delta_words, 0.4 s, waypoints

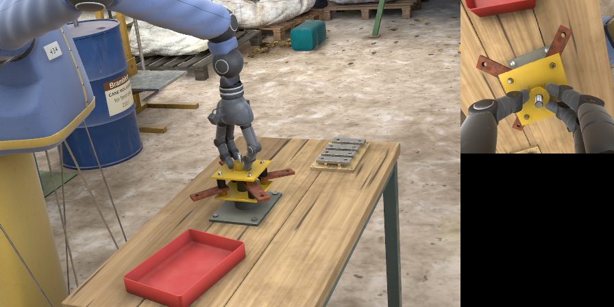R -57 676 1614, 0 100 0, -67 0 74, 25, tips 0 -23 176, 15 24 178, -15 24 177. Base. Camera 816, -5 37 93, 99 12 0

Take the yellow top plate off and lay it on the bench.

R up 54 tipaway 0 close 15t500521491i500485494m500484495 B500501500
